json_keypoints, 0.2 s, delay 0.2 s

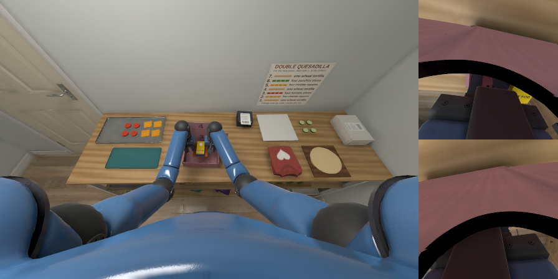R 540 -14 112, -1 7 -100, -3 -100 -7, 24. L 545 124 113, -1 -6 -100, -4 -100 6, 24. Base. Head 0 57. Camera 101 0 909, 54 0 -84, 0 -100 0
{"right": {"points": [540.2, -22.4, 231.8, 540.2, 7.6, 113.5, 538.8, -36.4, 110.6]}, "left": {"points": [545.8, 131.8, 233.2, 544.2, 102.1, 114.9, 546.0, 146.1, 112.0]}, "base": [0.0, 0.0, 0.000], "head": [-0.002, 0.996]}

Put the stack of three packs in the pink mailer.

{"right": {"points": [541.4, -20.8, 233.0, 542.0, 11.9, 115.2, 540.6, -34.4, 111.5]}, "left": {"points": [547.1, 130.4, 233.1, 545.9, 97.9, 115.2, 547.9, 144.3, 111.6]}, "base": [0.0, -0.1, 0.000]}
